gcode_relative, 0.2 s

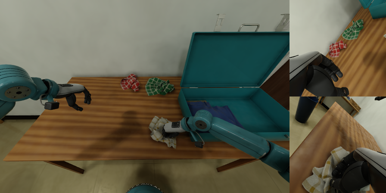R 400 -134 17, 0 0 -100, 30 95 0, 1, tips 15 39 124, 21 60 125, 4 50 125. L 447 270 232, 0 0 -100, -94 33 0, 26, tips 15 -26 124, 21 -67 125, 4 -68 125. Base. Head 0 46. Camera 157 0 582, 70 0 -72, 0 -100 0

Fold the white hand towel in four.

T1 G91 G1 X-0.7 Y0.7 Z-0.8 A0.0 B0.0 C0.0 S0.0
T1 M100 (thumb) 2.2 16.2 -9.4
T1 M100 (index) -0.9 -11.6 -5.7
T1 M100 (middle) 1.0 -6.4 -3.1
T2 G91 G1 X0.0 Y0.0 Z0.0 A0.0 B0.0 C0.0 S25.7
